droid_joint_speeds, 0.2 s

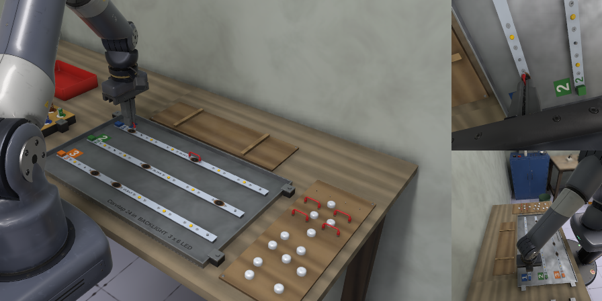R joints -27 53 79 0 48 -62, 511 234 35, 1 1 -100, -100 1 -1, 2. Torso joints 533. Base. Camera -195 -599 640, 67 50 -55, 60 -80 1

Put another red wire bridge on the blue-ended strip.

[0.01, 0.04, 0.00, 0.00, -0.04, -0.01, 1.00, 0.000, 0.000, 0.000, 0.00]
